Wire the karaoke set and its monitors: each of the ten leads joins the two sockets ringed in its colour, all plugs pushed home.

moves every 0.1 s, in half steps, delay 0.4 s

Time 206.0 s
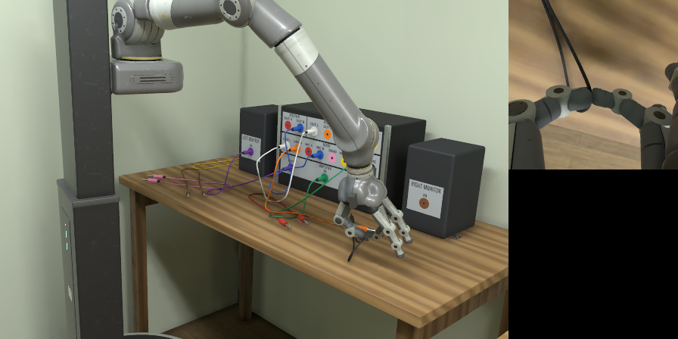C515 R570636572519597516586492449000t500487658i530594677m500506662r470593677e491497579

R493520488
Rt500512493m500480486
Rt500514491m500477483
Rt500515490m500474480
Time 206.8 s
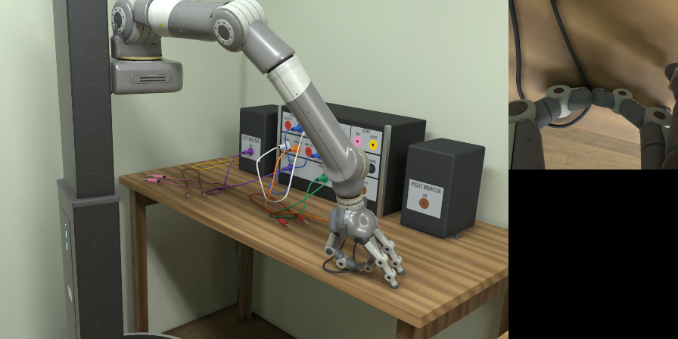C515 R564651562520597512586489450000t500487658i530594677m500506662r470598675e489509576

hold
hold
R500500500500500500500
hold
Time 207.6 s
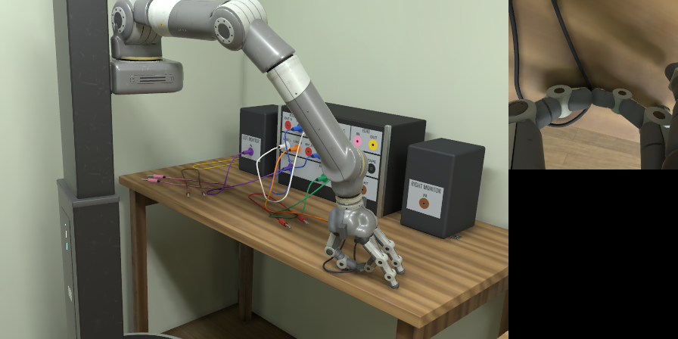C515 R564650562521597511586488450000t500487658i530594677m500506662r470596675e489508576

Rt500489503i500519490m500509500r500517490
Rt500474505i500520488m500530504r500519488
Rt500472505i500516489m500534504r500516489
Rt500480503i500513490m500525503r500512491
Rt500488501i500510492m500510501r500508494
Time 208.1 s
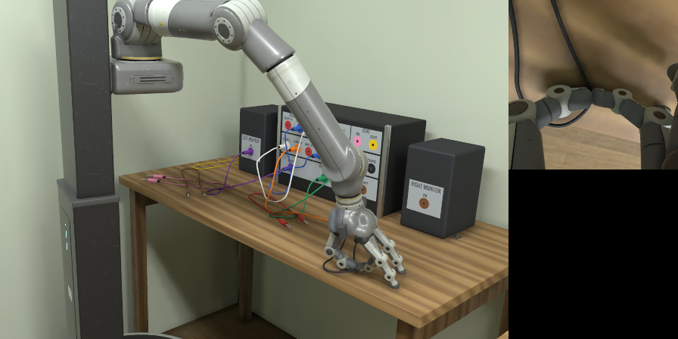C515 R564650562520597512586488450000t500486658i530603672m500507662r470602673e489509576

Rt500492501r500506496
Rt500493501r500504497
Rt500494502i500502498
hold
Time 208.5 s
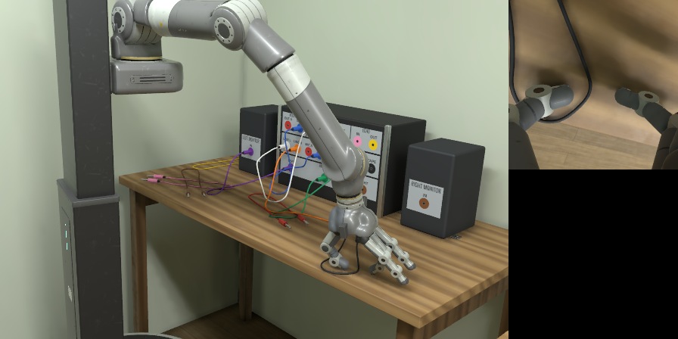C515 R565650562520597512586488450053t500463662i530623659m500538666r470620660e489508576

Rr500503498
hold
R497502503t500499500i500502498m500496494r500502498
R498482507504504505500t500512496m500488494
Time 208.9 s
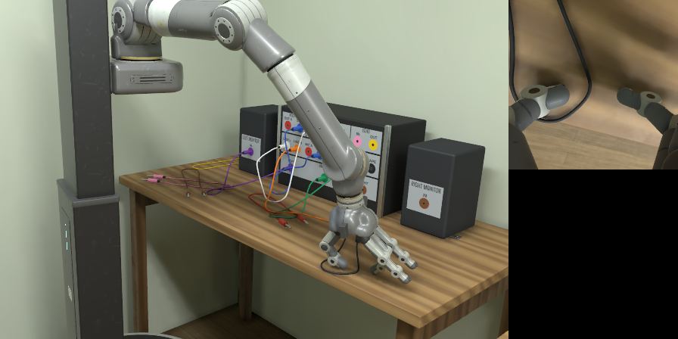C515 R565650562520597512586488450056t500460662i530623659m500539666r470622659e489508576

R499458515504510505500m500488495
R502436529501518502500m500490499
R500432545498528501500
R502444551498534501500t500503500m500495500
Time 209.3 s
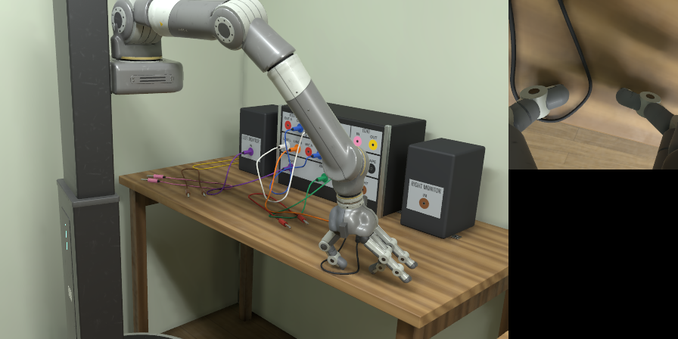C515 R564649562519597512586489450053t500460662i530623659m500536663r470625657e489508576

R501464553499534503500t500503501m500500499
R501476555500534504500t500506499i500501499m500495497r500498502
R503482554499534503500t500502500i500502498m500499500r500499500
R503484554499534503500t500502499i500502498m500495499r500499501
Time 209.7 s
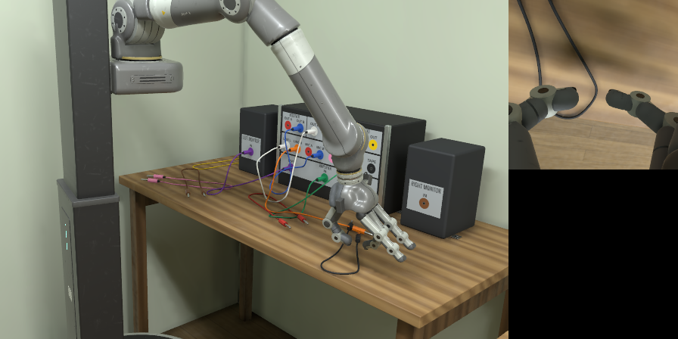C515 R565635571520598509574491433029t500472657i530622659m500524660r470625657e492490582

R501486555499536503500t500506497i500499501m500488495r500494505
R504488556497536503500t500501500i500503497m500498500r500501500
R504488556497534503500i500505496m500505502r500502498
R507486557499534503500t500498502
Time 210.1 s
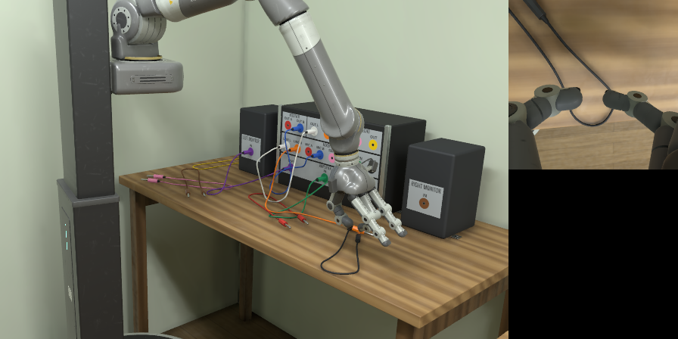C515 R565630583520598503553492416022t500475657i530621660m500521659r470623658e499480596

R504488556499536503500i500503497m500504502
R506488555499536503500
R507488557500534504500
R507488557500534504500
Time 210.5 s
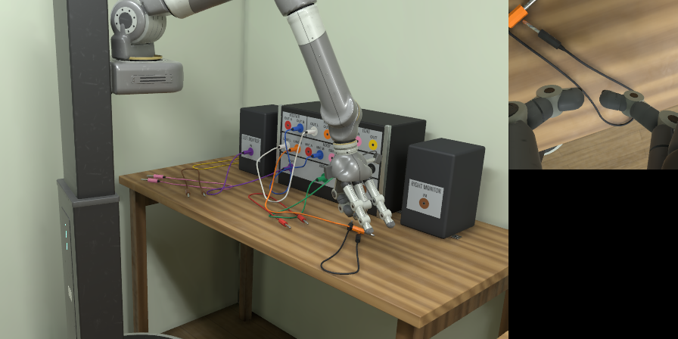C515 R566628594518598497531491405019t500477657i530623659m500519659r470623658e504476610

R507488557499534503500
R507488557501534502500
R506488555501534504500
R506490555500534504500
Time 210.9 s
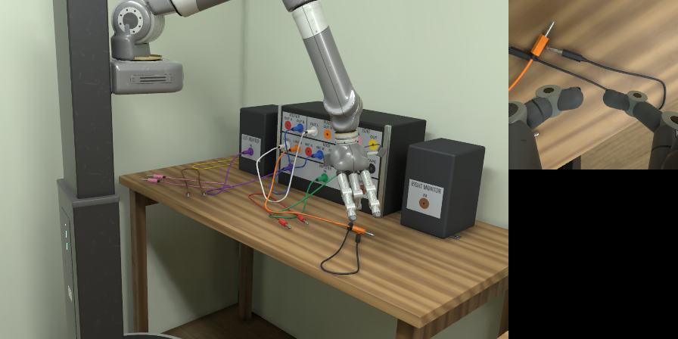C515 R567625606514599492504492400022t500476658i530624657m500521660r470624657e508473629

R506492555499536503500
R507496557501536502500e498514563
R511506558501534504500e501524553
R516528560501532504500
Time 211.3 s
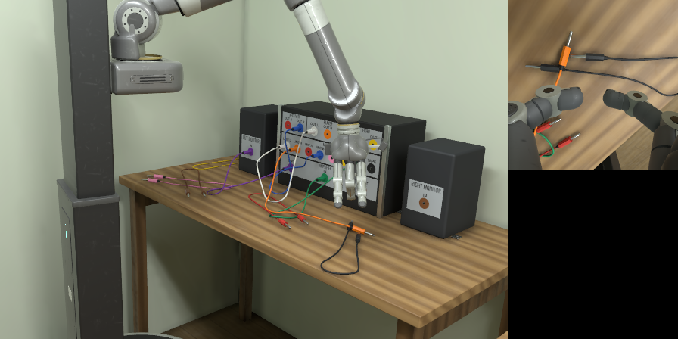C515 R568622619510599489477492403022t500476658i530625657m500521660r470625657e509473646

R521548561501528502500
R521554544501516502500
R516546526500506500500
R507526508
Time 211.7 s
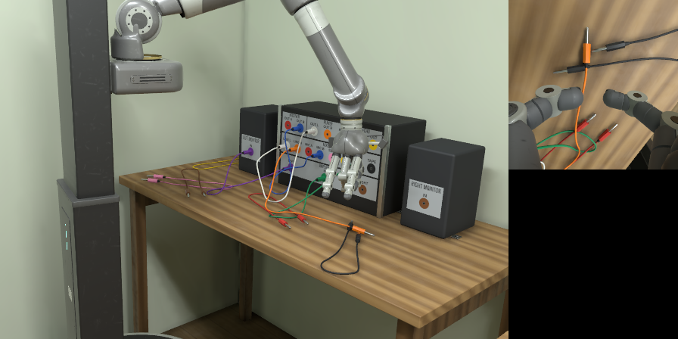C515 R570623632505599488451492413022t500476658i530625657m500521660r470625657e509476661

R503508501
hold
hold
hold
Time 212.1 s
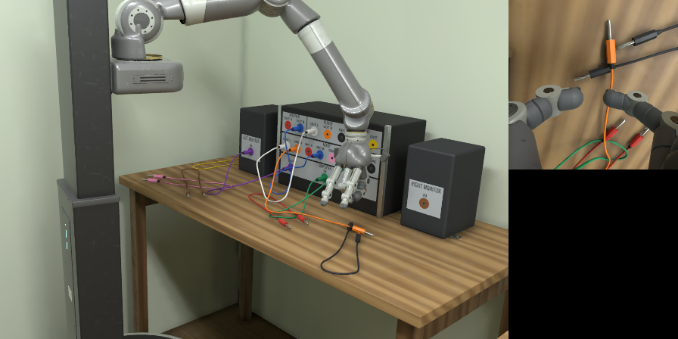C515 R574634640502599488442491419022t500476658i530625657m500521660r470625657e511490669

hold
R501506480499498496500
R502514461495496491500
R503526452491494488500
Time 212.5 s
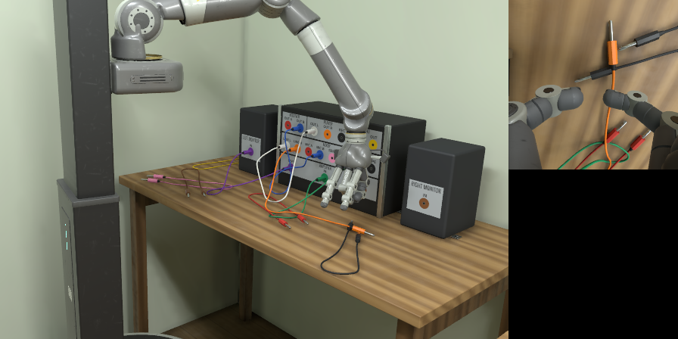C515 R574634640502599488442491419022t500476658i530625657m500521660r470625657e511491669

R506536453491492488500
R504546466495494491500
R500550483498498494500
R500544494
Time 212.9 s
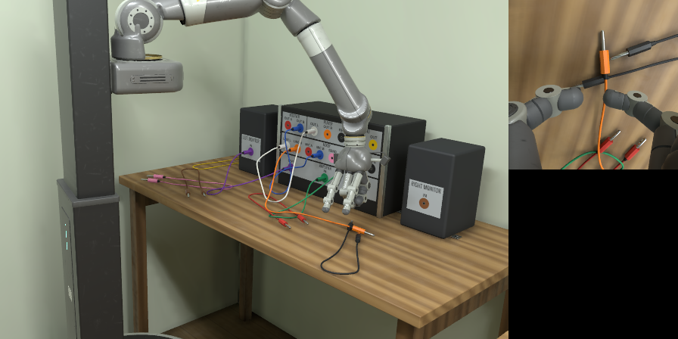C515 R575636635507599485443492418022t500476658i530625657m500521660r470625657e511491667

R499534498
R500528500
R500522500
R498514501
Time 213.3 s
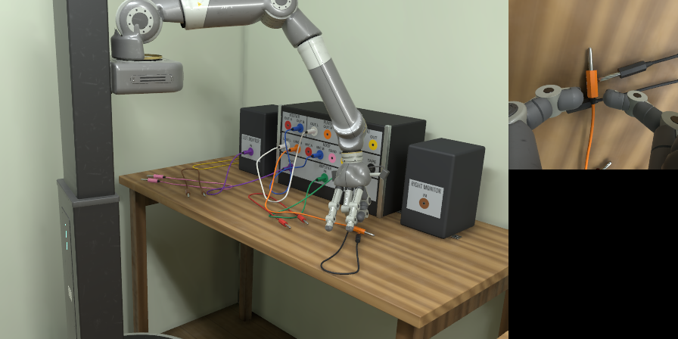C515 R575647628512598482446492416022t500476658i530625657m500521660r470625657e514500663

hold
hold
R500502500498500501500t500505501m500495500
hold
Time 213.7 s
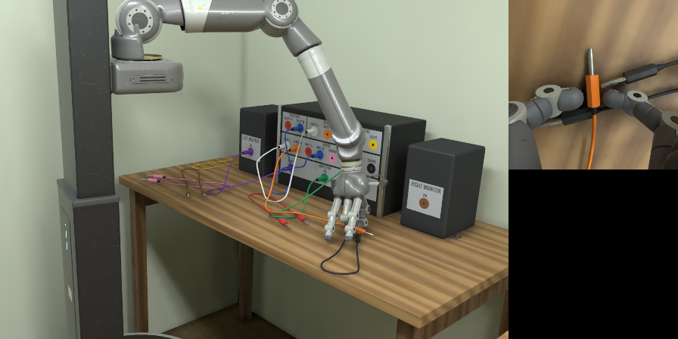C515 R575652628513598482446492416021t500477657i530625657m500521660r470625657e514504663

Rm500495500
Rt500503501m500495500
Rt500498500m500499499
Rt500505497i500496503m500488493r500496503
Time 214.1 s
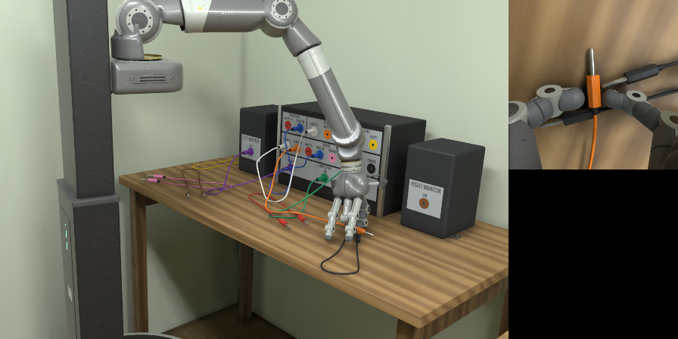C515 R576652628513597482446492416015t500480657i530625657m500518660r470625657e514504664

Rt500513492i500493506m500477485r500493506
Rt500518489i500492506m500471480r500492506
Ri500492506r500492506
Rt500516491i500492506m500475484r500492506
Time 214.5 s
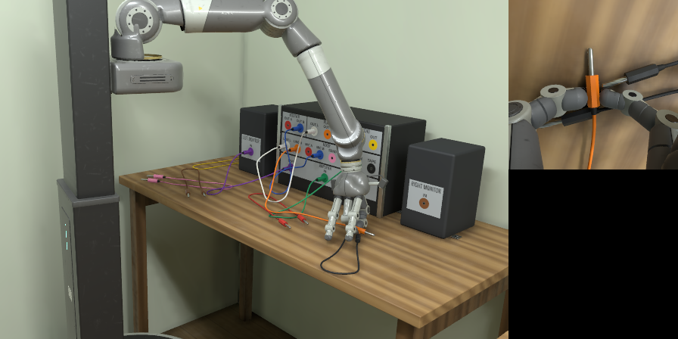C515 R576652628513597482446492416012t500481657i530624657m500516660r470624657e514504664

Rt500513494i500492505m500479489r500492505
Rt500510496i500492505m500484492r500492505
Rt500512495i500492505m500481490r500492505
R497488499t500515492i500492505m500476485r500492505
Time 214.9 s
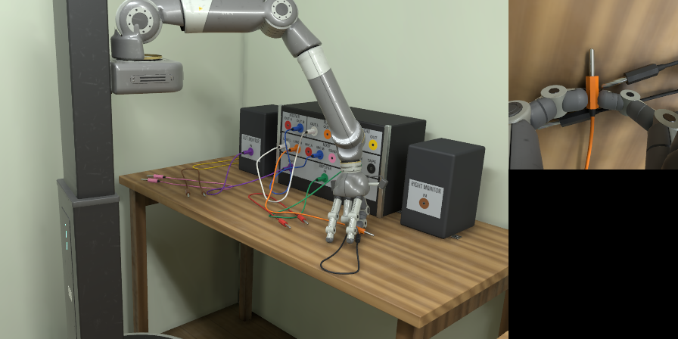C515 R575652628513597481446491417008t500482656i530614665m500513658r470614665e514504664

R495464498t500517490i500492505m500474482r500492505
R490434497501494497500i500491504m500474483r500492505
R482410503501488497500t500513493i500491504m500479488r500491504
R479400512501482497500t500509495i500492503m500484491r500491504
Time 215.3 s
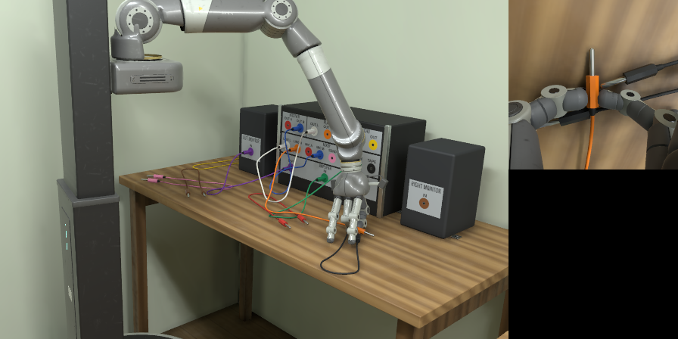C515 R575651628512597481446491417008t500483657i530604672m500514659r470608669e514503664

R478404526500474496500t500511494i500496502m500480489r500492504
R477416536500468496500t500514492i500499500m500477486r500496502
R476430545502466495500t500516491i500502500m500475484r500499501
R474442550502464493500t500517489i500502499m500472481
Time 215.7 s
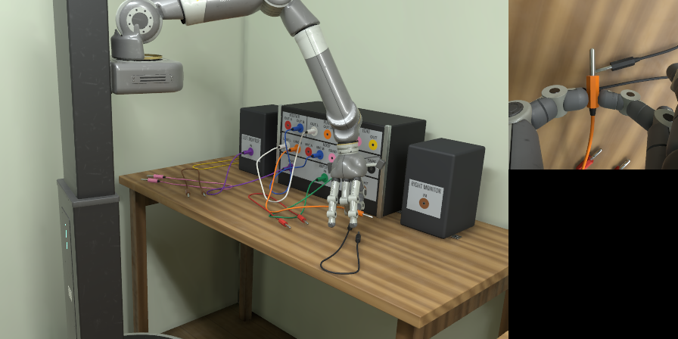C515 R572636628516597483451492413008t500483657i530594676m500514659r470598674e512489663

R474448555502464493500t500519488m500470479
R469452561504464492500
R466454562505466492500i500501500
R463456565505466492500r500501500
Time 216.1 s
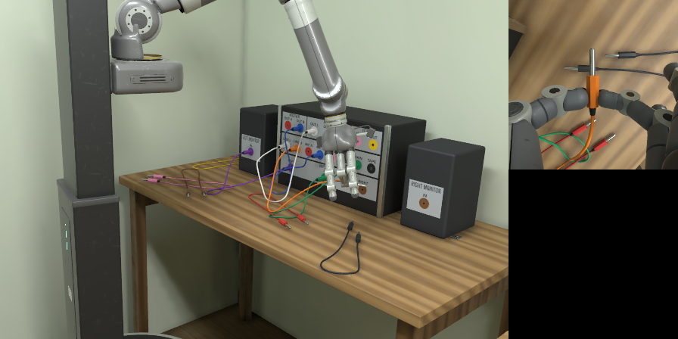C515 R567618637524596488474495404008t500483657i530593677m500514659r470594677e505467660

R460458569505466492500
R460462569506464493500
R461466568507464495500
R464470565507464497500
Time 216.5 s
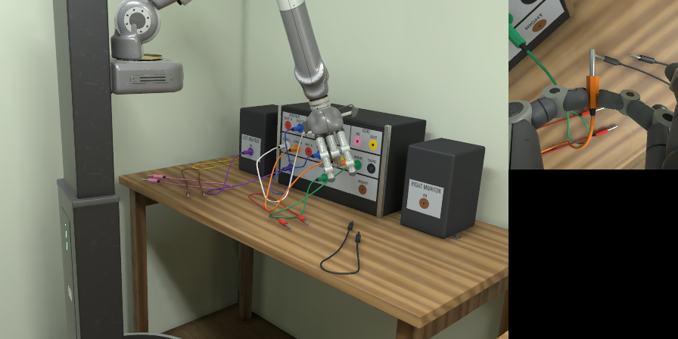C515 R560607651533594498501498400007t500483657i530594676m500514659r470594677e497453654

R468474563507464497500
R476478567508464499500
R483482575507464502500
R497488576505468502500
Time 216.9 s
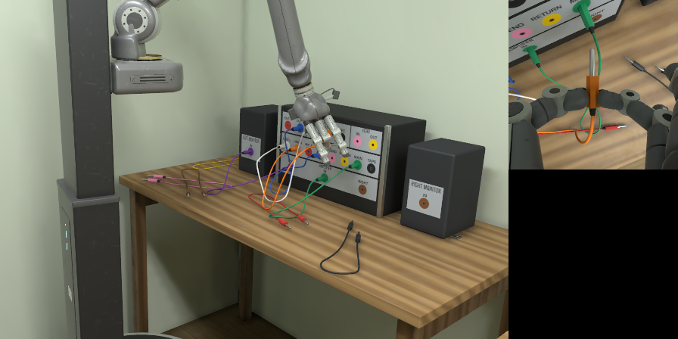C515 R550598668536592513532501405007t500483657i530594677m500514659r470595677e490443645

R510500571503480501500
R517516556503490501500t500518489i500499500m500472481
R513534534t500515492i500496501m500476485r500498501
R507534514t500511494i500495502m500481489r500496501
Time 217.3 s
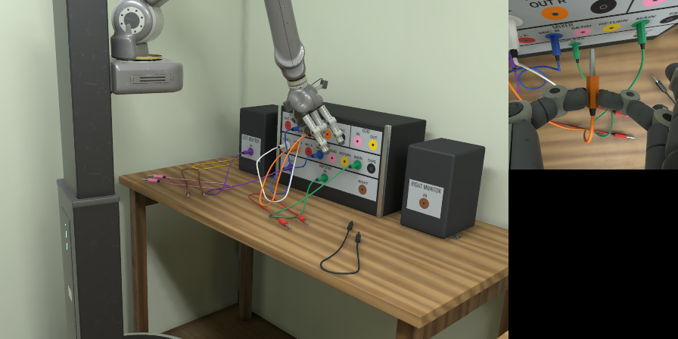C515 R546594683532591525554504416007t500483657i530594677m500514659r470595677e488442641

R503516503t500509495i500497501m500484491r500497501
Ri500500501
Rt500509495i500502499m500485492r500501499
R500500500500498500500i500503499r500502499
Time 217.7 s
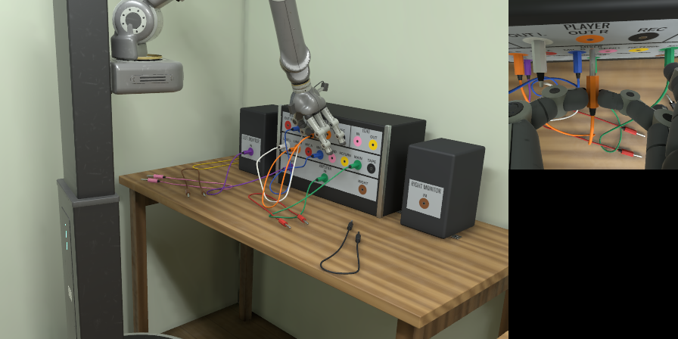C515 R549599693530591528560505420008t500483657i530592677m500514659r470594677e493447645

hold
hold
R501496502497498503500
R503492503495496508500
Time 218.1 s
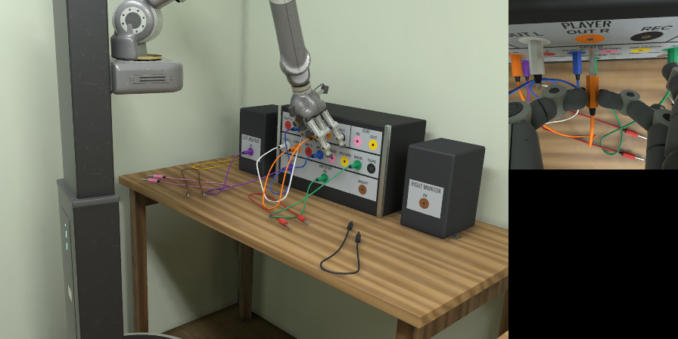C515 R549600693530591528560505420008t500482657i530592678m500514660r470592677e494448645

R510494509494496507500
R515498511
R510498509
R503498503
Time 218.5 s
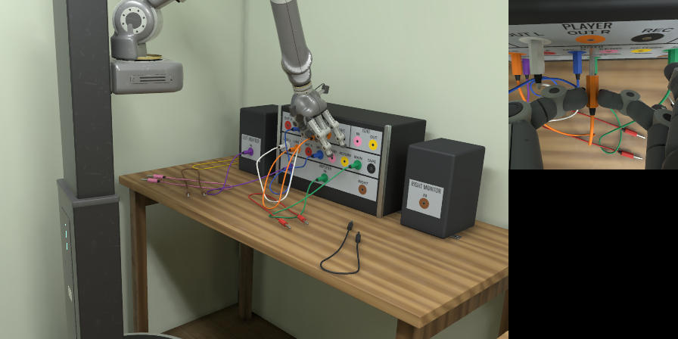C515 R549599694528592528561505421008t500482657i530593677m500514660r470593677e494448646

Ri500501499r500501499
hold
hold
R503498503502500499500
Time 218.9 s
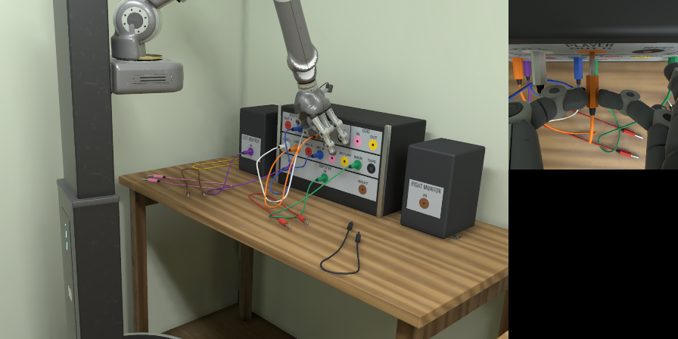C515 R552599696525593526562505422008t500482657i530593677m500514660r470593677e494448649

R506498504505500496500
R505498502508502488500
R503496503511502485500
R506496504510500488500t500510494m500483490
R509496507507500491500t500512493m500480488
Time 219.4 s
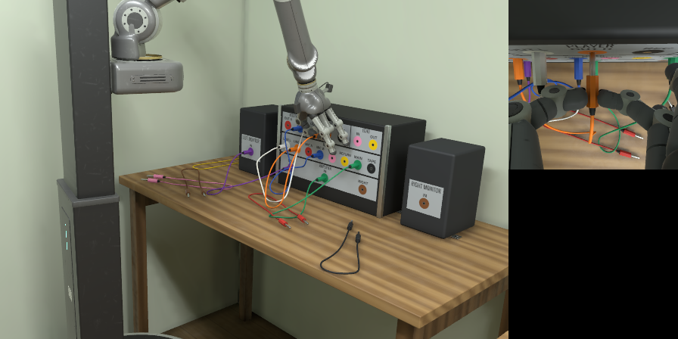C515 R552598696526593527562505422008t500482657i530594676m500514660r470594676e494449648

Rt500514492m500478486e501502497
R507498506t500516490m500475483
Rt500518489m500472481
Rt500519488m500470479
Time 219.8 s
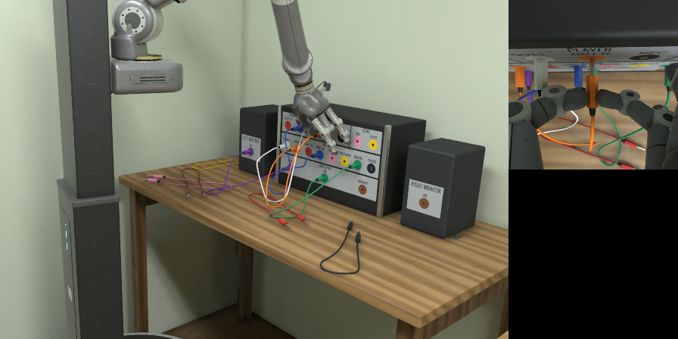C515 R553598697534588533562505422008t500482657i530594676m500514660r470594676e496450642

R507496506
R509496507499500503500
R512494510496500506500
R512494510494500507500
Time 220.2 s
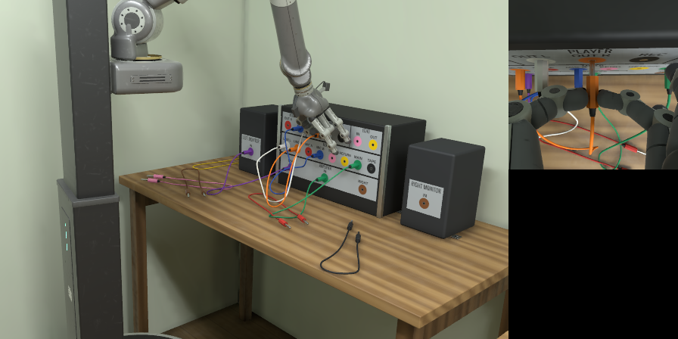C515 R553598697535587533562505422008t500483657i530594676m500514659r470594676e496450642

R511496511495500504500
R512498510
R512500508501498497500
R511500507502498495500
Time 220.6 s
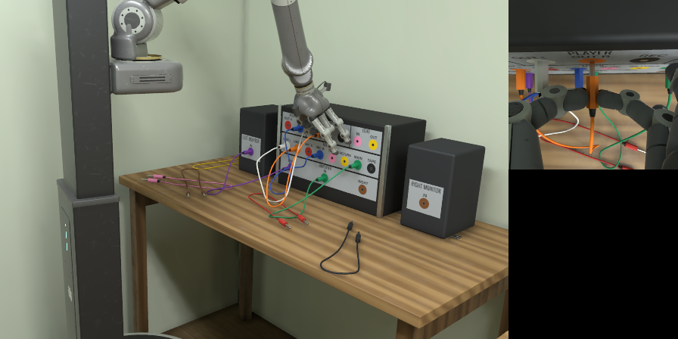C515 R553598697533589532562506421007t500483657i530594676m500513659r470594676e495450643

R507496502504500494500
R505494502501500497500
hold
R506496504
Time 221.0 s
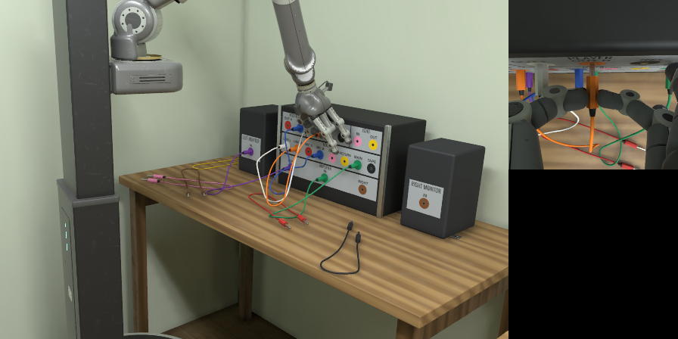C515 R554598698532589531562506421007t500483657i530594676m500513659r470594676e496450645

hold
hold
hold
hold
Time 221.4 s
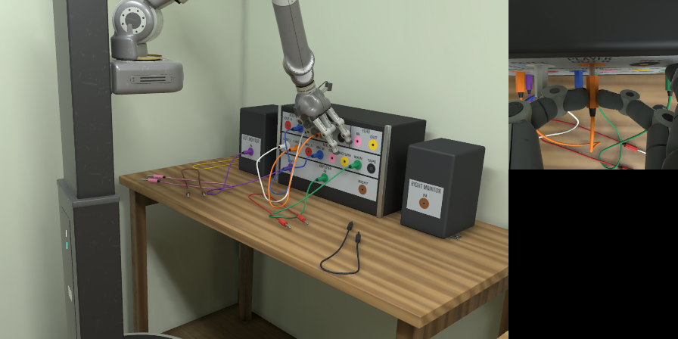C515 R554598698533589532561506421007t500483657i530594676m500513659r470594676e496450644

hold
hold
hold
R500500500500500500500
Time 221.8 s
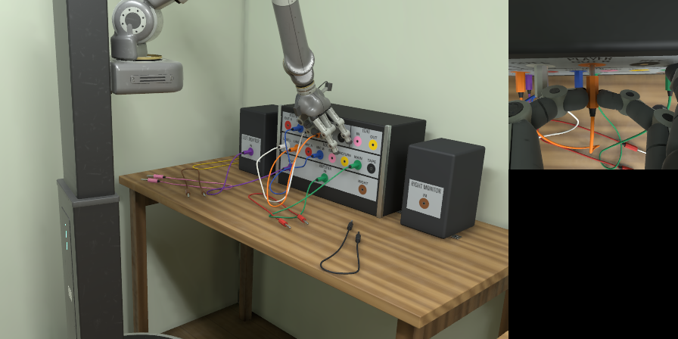C515 R554598698533589532561506421007t500483657i530594676m500513659r470594676e496450644

hold
hold
hold
Rt500517490m500473482
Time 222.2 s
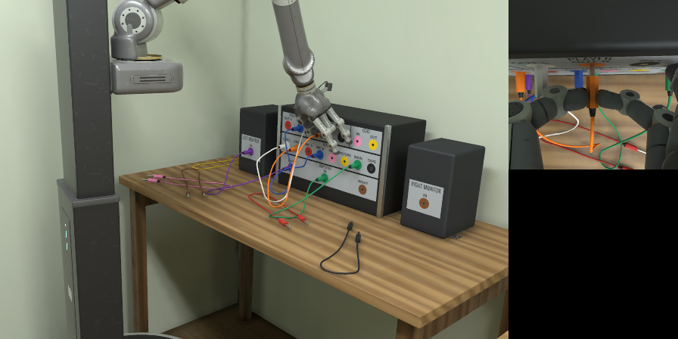C515 R554598698533589532561506421007t500483657i530594676m500513659r470594676e496450644

Rt500508496m500486493
Rt500499500m500499500
R496492495500498500500t500499500m500501500
R487484488501496497500
